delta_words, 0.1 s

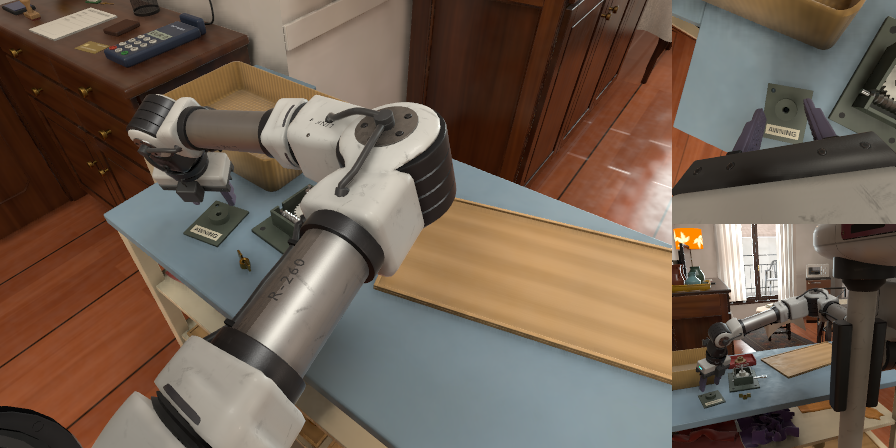R -243 518 612, 2 91 41, 100 1 -8, 54. Base. Camera 576, -3 70 72, 100 5 0

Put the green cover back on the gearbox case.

R down 9 B500500500
